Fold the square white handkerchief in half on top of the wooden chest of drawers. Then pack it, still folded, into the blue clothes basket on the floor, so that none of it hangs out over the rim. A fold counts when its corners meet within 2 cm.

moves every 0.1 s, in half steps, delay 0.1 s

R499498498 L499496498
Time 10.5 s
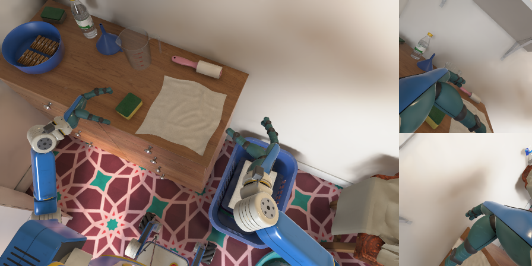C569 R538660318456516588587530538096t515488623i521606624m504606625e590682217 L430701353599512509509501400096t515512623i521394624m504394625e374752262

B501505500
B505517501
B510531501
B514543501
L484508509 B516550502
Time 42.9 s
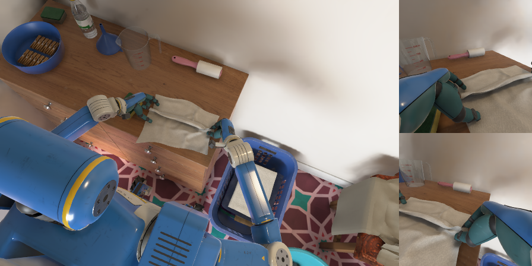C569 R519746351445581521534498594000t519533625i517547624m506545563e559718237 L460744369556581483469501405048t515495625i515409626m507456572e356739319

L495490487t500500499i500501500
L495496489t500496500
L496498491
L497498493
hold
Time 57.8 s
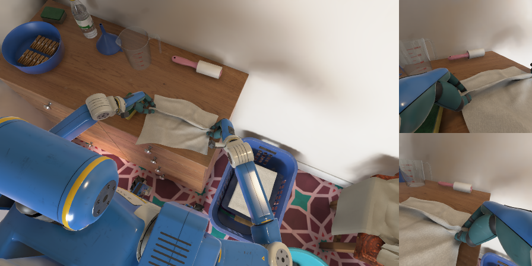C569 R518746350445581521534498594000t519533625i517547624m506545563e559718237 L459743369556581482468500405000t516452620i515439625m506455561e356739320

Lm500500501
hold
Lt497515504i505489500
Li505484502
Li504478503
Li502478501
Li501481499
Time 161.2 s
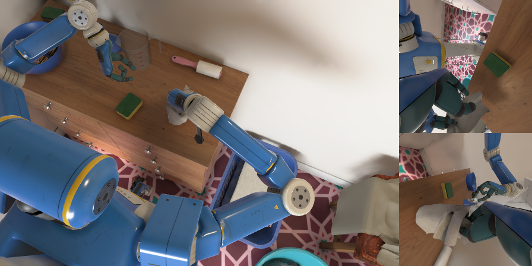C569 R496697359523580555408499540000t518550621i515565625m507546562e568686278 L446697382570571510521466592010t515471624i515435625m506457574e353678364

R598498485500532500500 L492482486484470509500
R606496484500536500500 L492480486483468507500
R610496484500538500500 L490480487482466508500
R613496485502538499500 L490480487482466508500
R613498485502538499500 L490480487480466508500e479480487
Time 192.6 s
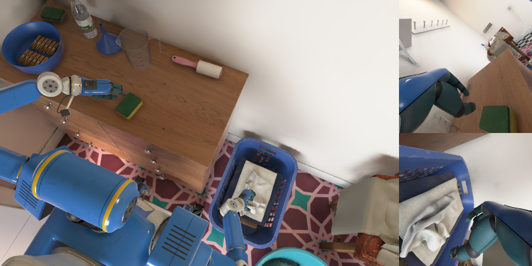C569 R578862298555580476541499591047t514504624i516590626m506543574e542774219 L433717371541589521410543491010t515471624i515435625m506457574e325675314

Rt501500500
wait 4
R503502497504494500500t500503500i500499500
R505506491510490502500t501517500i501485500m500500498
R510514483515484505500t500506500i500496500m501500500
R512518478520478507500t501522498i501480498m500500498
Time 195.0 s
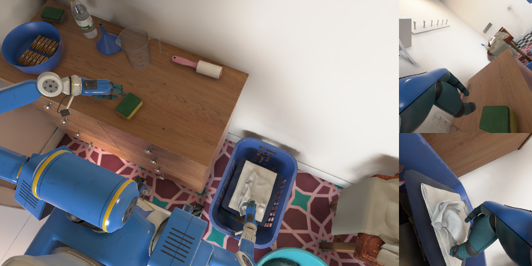C569 R584882290541586531502465594044t515506625i515587625m506543574e544775226 L433716371540589521410543491010t515471624i515435625m506457574e325675314

hold
hold
R498496501496502502500t500508500i500490500
R499494503492504501500t500511500i500488500
R497494503487506501500i500494500
R496492506486506502500t500502500i500496500
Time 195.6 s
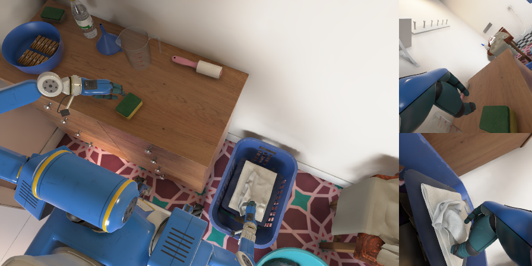C569 R584883290541587528503468595035t515511625i515580625m506543574e544775225 L433716371540589521410543491010t515471624i515435625m506457574e325675314

R496492506484506504500t500502500
R497490508484506504500t500502500
R497492508482508503500t501504500i501495500m500500499e470514474
R493490514484506504500t502515497i502484497m500500497e450528473
R488488522489502505500t501501500i500500501m500501500
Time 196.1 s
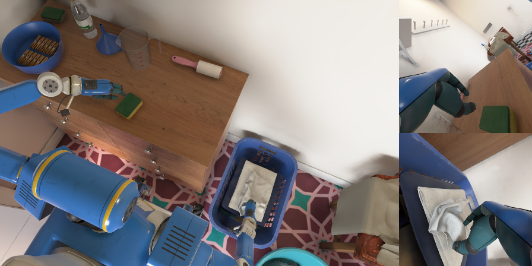C569 R584881291540591513510481598027t515517625i515576625m506543574e542774220 L433716371540589521410543491010t515471624i515435625m506457574e325675314

R495490509486504502500t500498500i499504500m500500501e396560494
R502502495486506502500i499509501e402558509
R506514484486508502500
R503516497
R500516500
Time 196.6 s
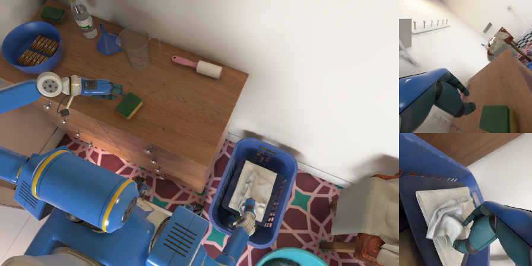C569 R583882292537593501514493599026t515518624i515575625m506543574e523786219 L432717371541589521410543491010t515471624i515435625m506457574e325675314

R502510499
hold
hold
hold
R499498503t500506500i500496500
hold
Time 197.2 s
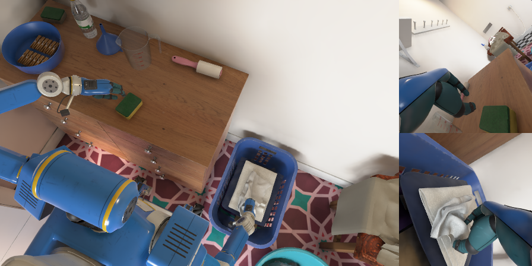C569 R583884292538593500514494599026t515518624i515576625m506543574e524786221 L433716371541589521410543491010t515471624i515435625m506457574e325675314

R499500503i500496500
Rt500505500i500496500
R501500502t500504500i500496500
R501498502t500504500i500496500
R500498504t500504500i500496500
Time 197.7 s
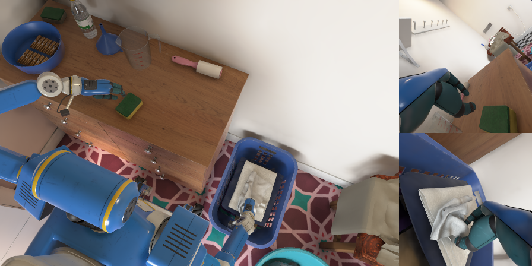C569 R583885293537593500515494599015t515526624i516570625m506543574e524786222 L433716371541589521410543491010t515471624i515435625m506457574e325675314

Rt500504500i500496500
Rt500504500i500496500
R500498500t500504500i500496500
Rt500504500i500496500
Rt500504500i500495500
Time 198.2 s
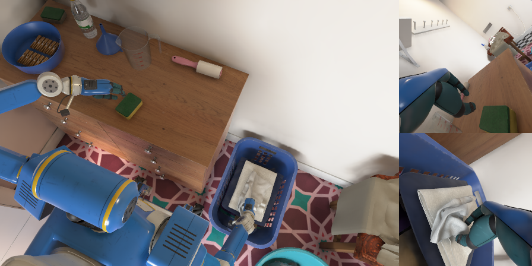C569 R582885294537593500515494599007t516532624i516564625m506543574e523786222 L433716371541589521410543491010t515471624i515435625m506457574e325675314

Rt499504500i500495500
Rt499504500i500495500
Rt499505500i500495500
Rt500505500i501495500
Rt500505500i501494500
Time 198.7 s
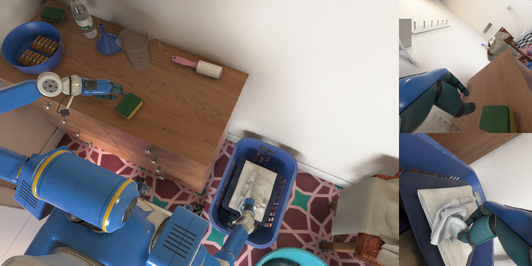C569 R582885294537593500515494599000t515538625i516558626m506543574e523786222 L433716371541589521410543491010t515471624i515435625m506457574e325675314

Rt500505500i501494500
Rt500507500i501493499
Ri501492498
R499494498t501506498i501494498
R498488496t501511496i502488496m500500499
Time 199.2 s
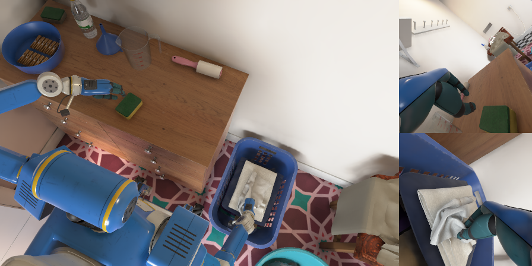C569 R582885294537593500514494599000t515539626i516555627m506543574e523786222 L433716371541589521410543491010t515471624i515435625m506457574e325675314

R500482494t501516495i502485495m500500497
R500480494t501519494i502485494
R500480494m500500497
R500480494m500500497
Rm500500497
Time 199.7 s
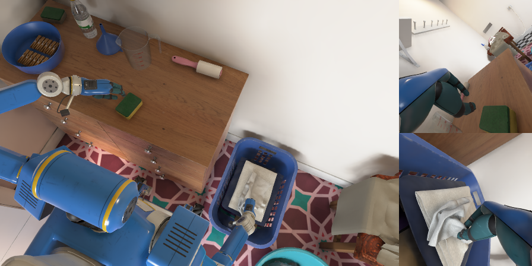C569 R582881293537593500515494599000t514539626i516554626m506543571e520787220 L433716371541589521410543491010t515471624i515435625m506457574e325675314

Ri503483494m500500497
Rm500500497
Rm500500497
Rm500500497
R500496500m500500497
hold
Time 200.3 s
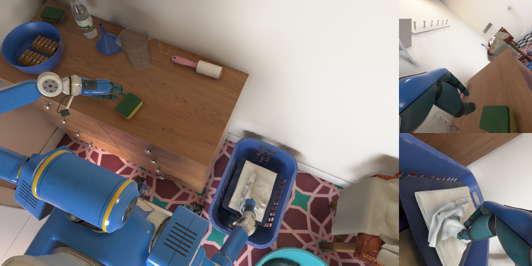C569 R582880292537593500515494599000t514539626i516554626m506543566e519787219 L433716371541589521410543491010t515471624i515435625m506457574e325675314

R500496496502500499500m500501498
R498496484503502497500
R497496473507502495500
R495496467509504496500m500501499
R498498468511504495500
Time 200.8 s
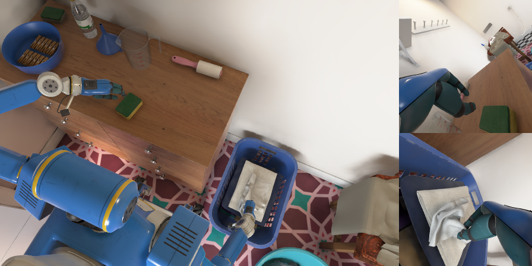C569 R582880290539592502515492598000t514539626i516554626m506544563e519786216 L433717371541589521410543491010t515471624i515435625m506457574e325675314

R497502471511502495500
R498504470509502496500
R501508471507504497500
R500510474507502497500
R500510478507502497500
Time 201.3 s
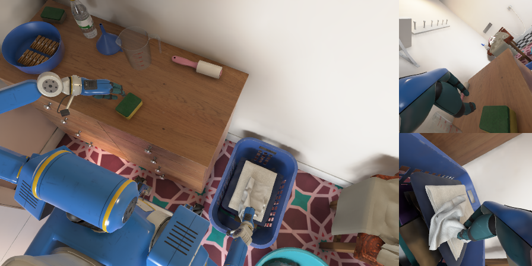C569 R582881283542590508518483597000t514539626i516554626m506545562e530778210 L433716371541589521410543491010t515471624i515435625m506457574e325675314

R499508483
hold
hold
R500498500
hold
hold
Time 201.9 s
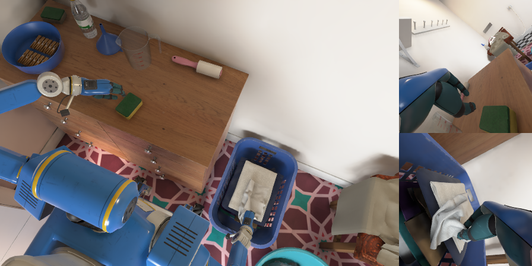C569 R582883279544589510518480596000t514539626i516554626m506545562e533776211 L433716371541589521410543491010t515471624i515435625m506457574e325675314

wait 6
R504498509
R508500518
R510500524
R510500524
R511500526
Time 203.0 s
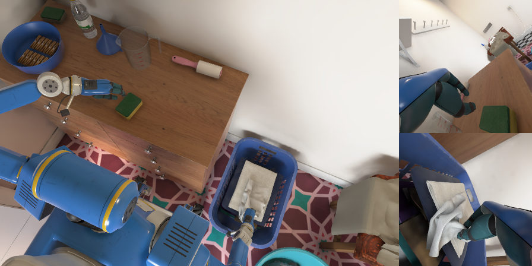C569 R583883283544589510518480596000t514539626i516554626m506545562e534777213 L433716371541589521410543491010t515471624i515435625m506457574e325675314

R511500521
R506498515
hold
R500498500501500497500
hold
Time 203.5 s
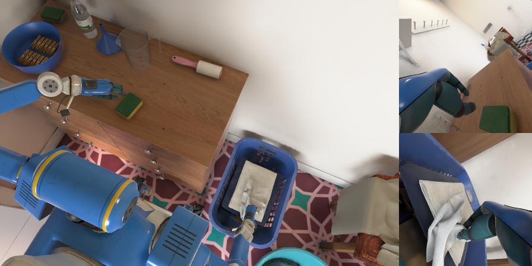C569 R585883287544589510518480596000t514539626i516554626m506545562e535778217 L433716371541589521410543491010t515471624i515435625m506457574e325675314

hold
hold
hold
Re510494504
Re520488507
Re528484510
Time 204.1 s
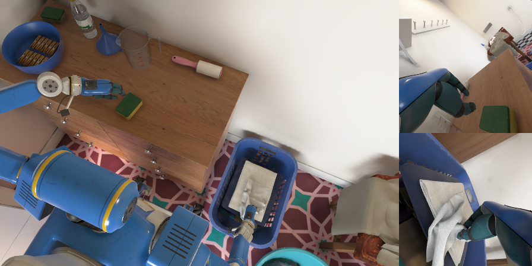C569 R585883287545589511518479596000t514539626i516554626m506545562e535778217 L433716371541589521410543491010t515471624i515435625m506457574e325675314

R500494500e520486502
R501478502497504499500e501492482
R499462503495506498500e483494464
R498446505494508496500e484488457
R499438507493506494500
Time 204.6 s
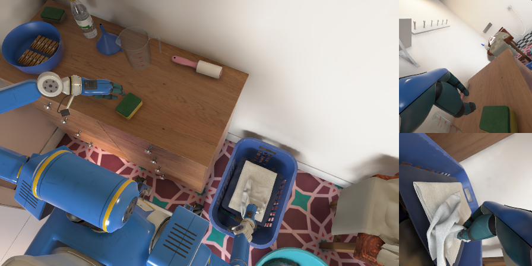C569 R585879287546589507521481596000t514539626i516554626m506545562e538775215 L433716371541589521410543491010t515471624i515435625m506457574e325675314

R499436509491506495500
R500438511490508496500
R501436517489510494500
R499434524489510494500
R501430534489510494500
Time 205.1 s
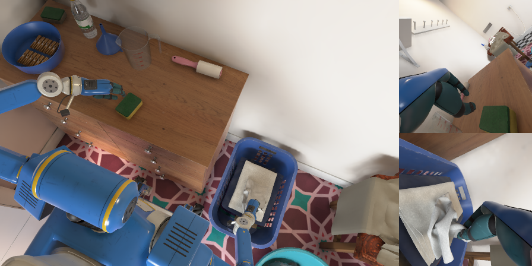C569 R585863290550586497527488596000t514539626i516554626m506545562e545766210 L433716371541589521410543491010t515471624i515435625m506457574e325675314

R503428542489512494500
R504426550489512494500
R504428550489510494500
R503428549489510494500
R504426546491510493500
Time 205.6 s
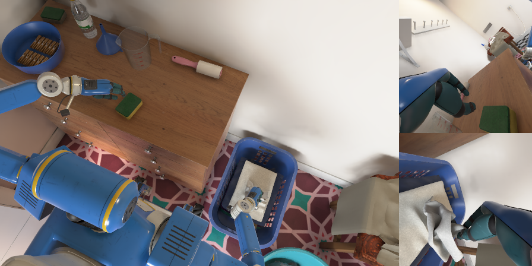C569 R586846301554583484535495594000t514539626i516554626m506545562e554758216 L433716371540589521410543491010t515471624i515435625m506457574e325675314

R504426542493508494500e526480532
R505428533494506496500
R503428527
R502428521
R503430518
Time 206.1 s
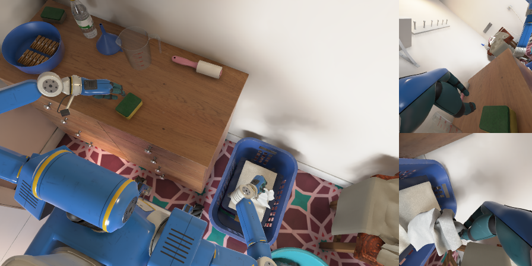C569 R587828309555580477540499592000t514539626i516554626m506545562e560753223 L433716371540589521410543491010t515471624i515435625m506457574e325675314

R504436514
R503444512
R501458508
R500476504
hold
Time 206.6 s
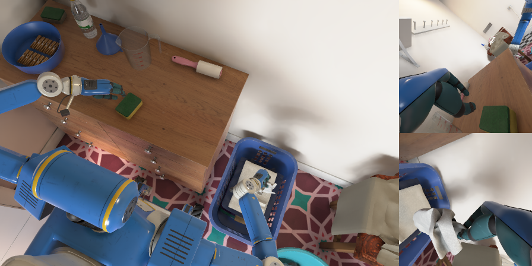C569 R588815313556580477540499592000t514539626i516554626m506545562e564747224 L433716371541589521410543491010t515471624i515435625m506457574e325675314

hold
hold
hold
hold
hold
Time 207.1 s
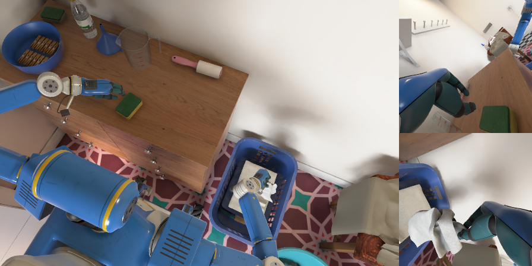C569 R588815313556580477540499592000t514539626i516554626m506545562e564746224 L433716371541589521410543491010t515471624i515435625m506457574e325675314

R500496500
hold
hold
hold
hold
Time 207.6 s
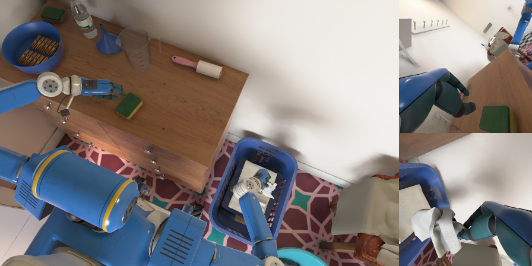C569 R588815313555580477540499592000t514539626i516554626m506545562e564746224 L433716371541589521410543491010t515471624i515435625m506457574e325675314

hold
hold
hold
hold
hold
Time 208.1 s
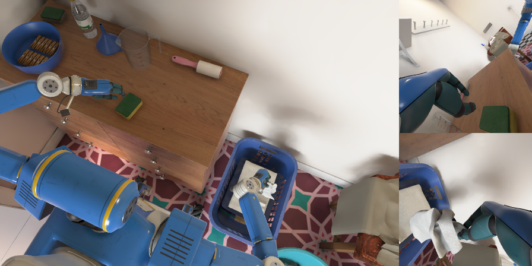C569 R588815313556580477540499592000t514539626i516554626m506545562e564746224 L433716371541589521410543491010t515471624i515435625m506457574e325675314

hold
hold
hold
hold
hold
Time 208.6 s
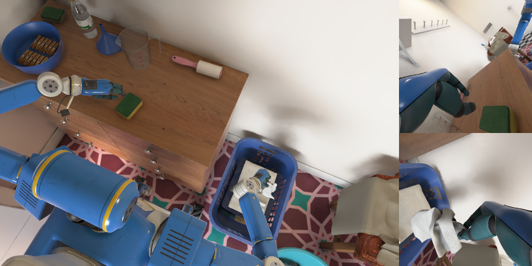C569 R588815313556580477540499592000t514539626i516554626m506545562e564746224 L433716371541589521410543491010t515471624i515435625m506457574e325675314

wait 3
R499500513501498502500
R501504528502494504500
R502506540502492506500
R504506546503490507500
R505508548503490507500
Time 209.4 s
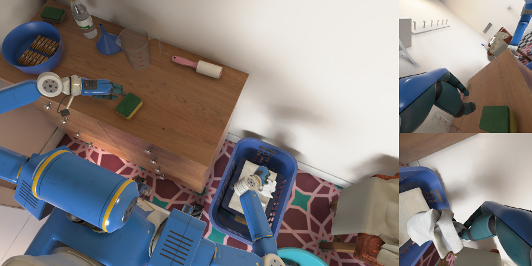C569 R588816318554581479537499593000t514539626i516554626m506545562e564748227 L433716371541589521410543491010t515471624i515435625m506457574e325675314

R505508548503490507500e506506534
R503508549503492507500
R503506549504490509500
R502508547504490509500
R504508546503490507500
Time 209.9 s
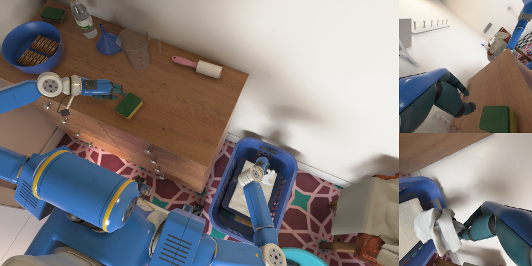C569 R589819330550585485529499596000t514539626i516554626m506545562e565751235 L433717371540589521410543491010t515471624i515435625m506457574e325675314

R504508546503490507500
R505506548503490507500
R505508548501490508500
R502508547503492507500
R503506542503492507500
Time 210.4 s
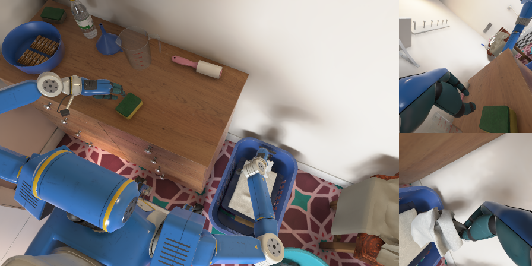C569 R590822342545589491521499598000t514539626i516554626m506545562e565753244 L433716371540589521410543491010t515471624i515435625m506457574e325675314

R502504536502492506500
R502500521
R500498506501498502500
R500496500
hold
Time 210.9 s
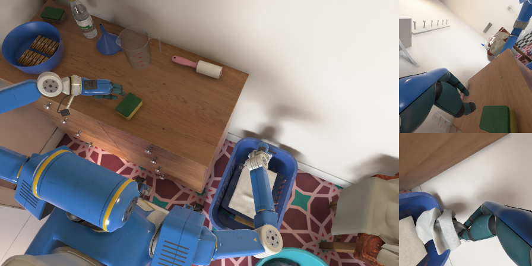C569 R591824350542591494517499599000t514539626i516554626m506545562e565754249 L433717371541589521410543491010t515471624i515435625m506457574e325675314

hold
hold
hold
hold
hold
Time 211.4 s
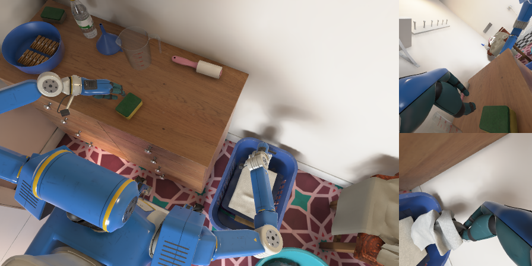C569 R591823350542591494517499599000t514539626i516554626m506545562e565754249 L433716371541589521410543491010t515471624i515435625m506457574e325675314

hold
hold
hold
hold
hold
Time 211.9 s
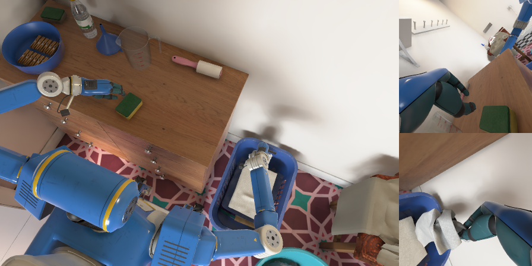C569 R591823350542591494517499599000t514539626i516554626m506545562e565754249 L433716371541589521410543491010t515471624i515435625m506457574e325675314

hold
hold
hold
hold
hold
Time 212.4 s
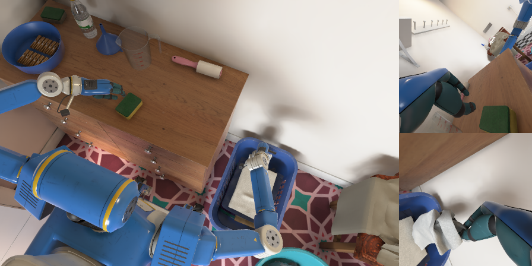C569 R591823350542591494517499599000t514539626i516554626m506545562e565754249 L433716371541589521410543491010t515471624i515435625m506457574e325675314

hold
hold
hold
hold
hold
